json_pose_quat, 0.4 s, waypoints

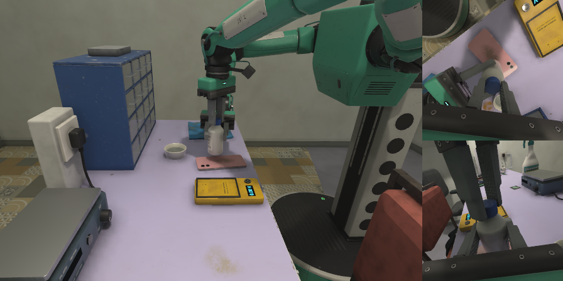R 568 221 91, 12 98 -17, 99 -12 0, 44. L 567 215 141, 0 0 -100, 69 72 0, 26. Camera 618 888 375, -5 -91 -41, -100 4 3
{"right": {"position": [0.568, 0.221, 0.091], "rotation": [0.427, -0.575, -0.505, -0.481], "gripper": 0.044}, "left": {"position": [0.567, 0.215, 0.141], "rotation": [0.002, -0.374, -0.928, -0.001], "gripper": 0.026}}

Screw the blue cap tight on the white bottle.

{"right": {"position": [0.567, 0.221, 0.092], "rotation": [0.430, -0.572, -0.508, -0.480], "gripper": 0.035}, "left": {"position": [0.567, 0.216, 0.140], "rotation": [0.002, -0.378, -0.926, 0.000], "gripper": 0.054}}
